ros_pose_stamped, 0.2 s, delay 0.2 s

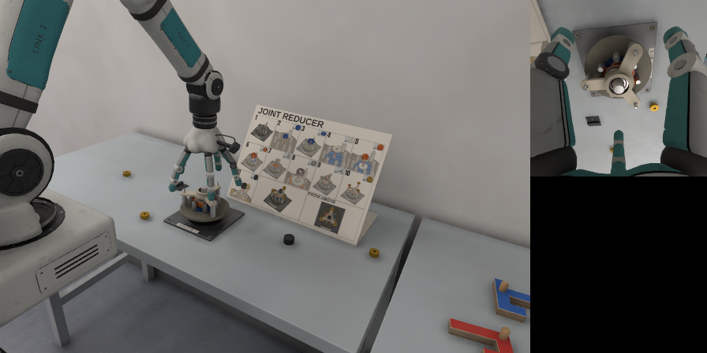R 521 -9 122, -1 2 -100, -51 86 2, 158, tips 0 -90 147, 86 -28 147, 52 72 147, -52 72 147, -86 -28 146. Base. Camera -175 -571 565, 79 43 -43, 50 -86 5
pose: {position: {x: 0.5211, y: -0.0092, z: 0.1221}, orientation: {x: 0.265, y: -0.964, z: -0.009, w: 0.004}}
gripper: {position: 0.1581}
thumb: {thumb_x: 0.0000, thumb_y: -0.0901, thumb_z: 0.1468}
index: {index_x: 0.0861, index_y: -0.0281, index_z: 0.1467}
middle: {middle_x: 0.0524, middle_y: 0.0722, middle_z: 0.1470}
ring: {ring_x: -0.0524, ring_y: 0.0722, ring_z: 0.1474}
little: {little_x: -0.0861, little_y: -0.0281, little_z: 0.1465}
base: {forward: 0.0000, left: 0.0000, turn_left: 0.000}

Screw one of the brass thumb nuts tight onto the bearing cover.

pose: {position: {x: 0.5205, y: 0.0109, z: 0.1371}, orientation: {x: 0.290, y: -0.957, z: -0.001, w: -0.022}}
gripper: {position: 0.1450}
thumb: {thumb_x: 0.0000, thumb_y: -0.0782, thumb_z: 0.1465}
index: {index_x: 0.0768, index_y: -0.0247, index_z: 0.1469}
middle: {middle_x: 0.0474, middle_y: 0.0652, middle_z: 0.1468}
ring: {ring_x: -0.0471, ring_y: 0.0648, ring_z: 0.1471}
little: {little_x: -0.0761, little_y: -0.0248, little_z: 0.1467}
